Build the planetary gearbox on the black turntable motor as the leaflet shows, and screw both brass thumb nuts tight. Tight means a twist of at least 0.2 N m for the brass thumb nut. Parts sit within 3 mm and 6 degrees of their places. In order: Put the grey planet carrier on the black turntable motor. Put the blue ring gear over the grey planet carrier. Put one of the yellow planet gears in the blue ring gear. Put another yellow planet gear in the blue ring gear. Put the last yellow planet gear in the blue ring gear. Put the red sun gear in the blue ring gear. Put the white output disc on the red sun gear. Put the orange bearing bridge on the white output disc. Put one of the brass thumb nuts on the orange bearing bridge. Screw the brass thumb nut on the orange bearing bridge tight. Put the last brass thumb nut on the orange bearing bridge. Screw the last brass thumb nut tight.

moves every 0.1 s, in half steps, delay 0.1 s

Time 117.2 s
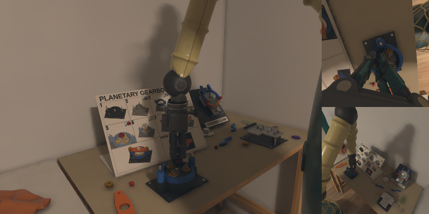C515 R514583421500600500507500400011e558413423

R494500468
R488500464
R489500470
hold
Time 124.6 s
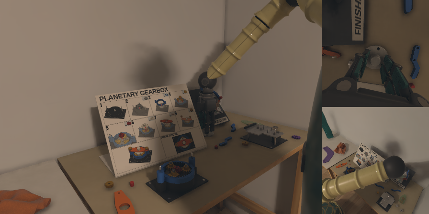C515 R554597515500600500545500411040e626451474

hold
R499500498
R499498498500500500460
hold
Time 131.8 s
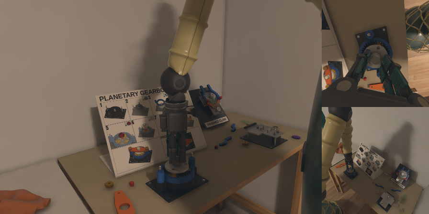C515 R512579412500600500511500401035e556410416

R471454476500528500500
R464472470498534501500
R460484470498538501500
R462490469500538500500
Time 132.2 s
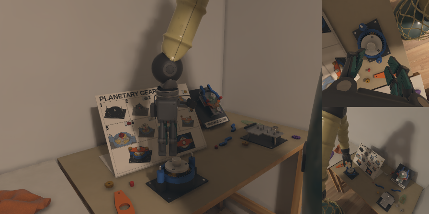C515 R504570406500600500485500401062e559405408

R464492468500536500500
R464494468498536501500
R464500470498536501500
R463510471500536500500
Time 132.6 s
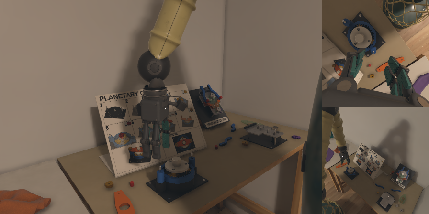C515 R496568400500600500461500408062e554404400

R462520469500536500500
R462528469499536503500
R464538470499536503500
R464546470500536500500
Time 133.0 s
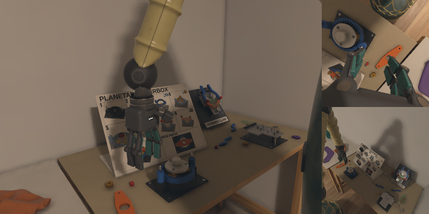C515 R488574394500600500437500423062e543407390

R462548469500536500500
R462548469498536501500e445540470
R464548470499536503500e447540471
R465546472501534502500e450538468
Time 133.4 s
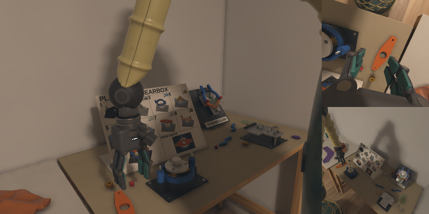C515 R480584387501600500417500444062e530415382

R473536475500526500500e463532482
R482524484498518501500e479522498
R493510494499510503500e493510503
Re499502503
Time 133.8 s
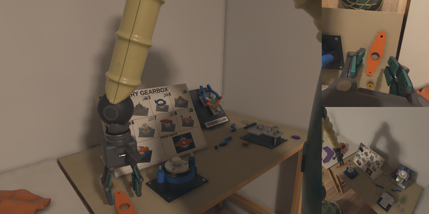C515 R474592383500600500409500460062e521423378

hold
hold
R500508500500500500491
R501516502
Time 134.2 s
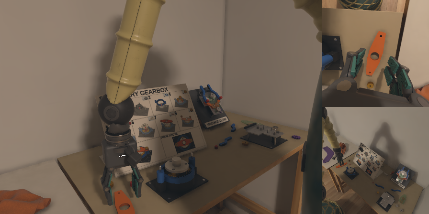C515 R474592383500600500408500460062e521423378

R503526501
R502534499500498500500
R500532500
R500526500
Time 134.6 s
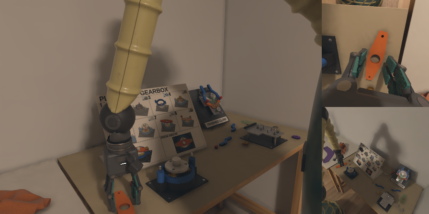C515 R475598383500600500409500459053e518427378

R502516499
R502508499
R500504500
hold
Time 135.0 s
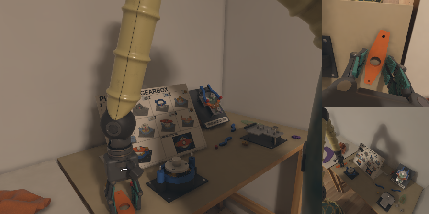C515 R475601383500600500409500459053e515430379

hold
R502500499500500500460
R502500499500500500460
R500500500500500500460
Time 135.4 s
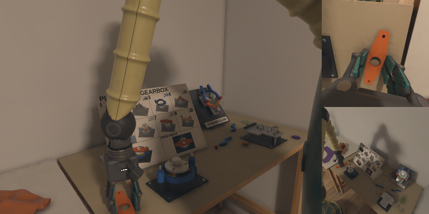C515 R475601383500600500409500459043e515430379

R500498500500500500490
R500498500500500500490
R500500500500500500490
hold
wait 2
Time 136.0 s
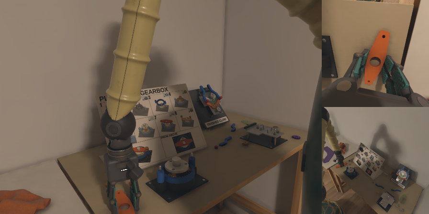C515 R475601383500600500409500459043e515430379

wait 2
R500484500
R503464501
R506436504500494500500
R513412509500482500500
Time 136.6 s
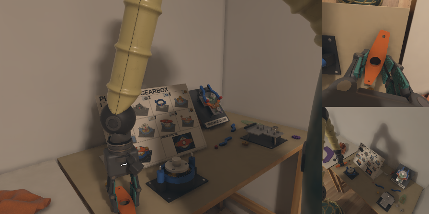C515 R475596383500600500409500459043e517427378

R529408524500460500500e581432542
R545416537501438497500e591438569
R556424545501426497500e595446582
R558430546501422497500e599454587
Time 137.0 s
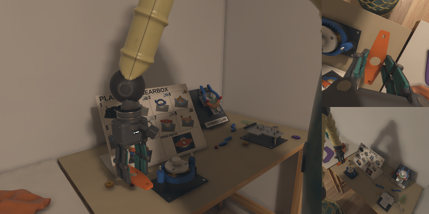C515 R482577389500600500429500429043e534413386

R558442546501420497500e595468588
R557458547501420497500
R557482547499420498500
R557502549500420500500
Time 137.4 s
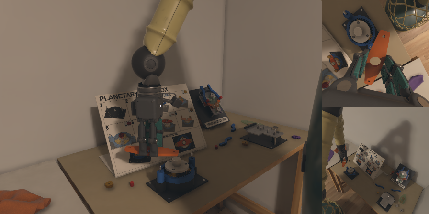C515 R495565399500600500483500401043e556405405

R559514548502420499500
R556522545502422499500
R549538539502432499500e528532571
R541550532502444499500
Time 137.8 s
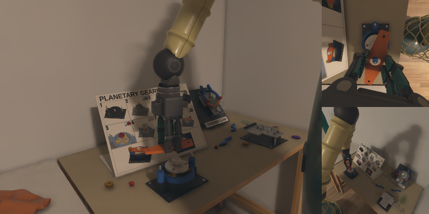C515 R509571410499600500547500412043e571411428

R524544520502466499500
R510530507502486499500
R502514499
hold
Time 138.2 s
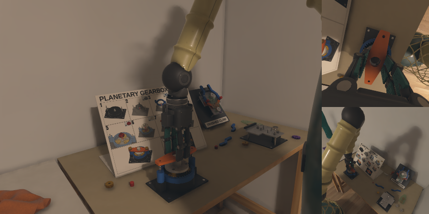C515 R513578413500600500561500421043e568414432

R502500499
hold
hold
R498500501499500498500
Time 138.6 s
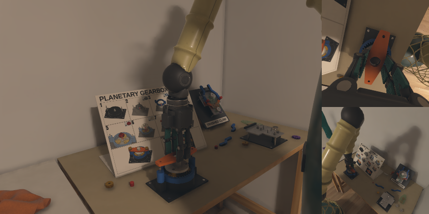C515 R513578413500600500561500421043e567414431

R499504503497500499500
R500506500
R499508498
R499508498
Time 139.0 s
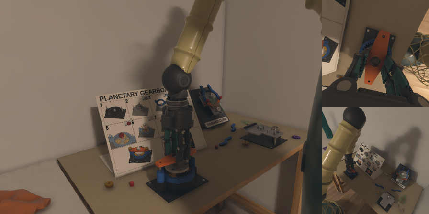C515 R513579413500600499561499421043e567415433

R500510500
R500510500
R500510500
R500510500
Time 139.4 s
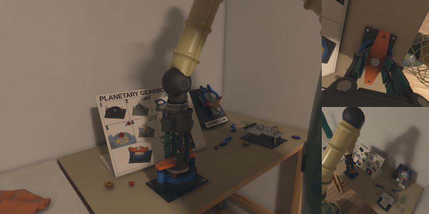C515 R513581413500600499561499421043e565416432

R500510500
R500510500
R499512498
R499510498
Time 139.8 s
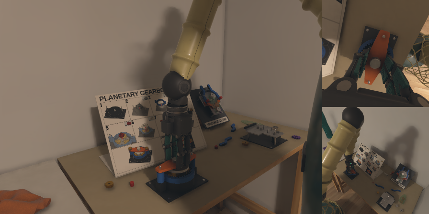C515 R513584413500600499561499421043e562417432

hold
R500500500
hold
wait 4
R500500500500500500514
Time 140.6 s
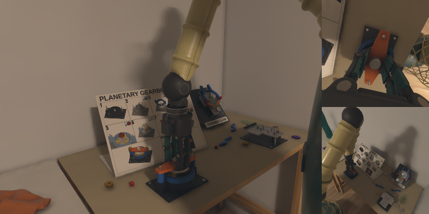C515 R513584413500600499561499421043e561418431

R500500500500500500507
hold
hold
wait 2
R500486500
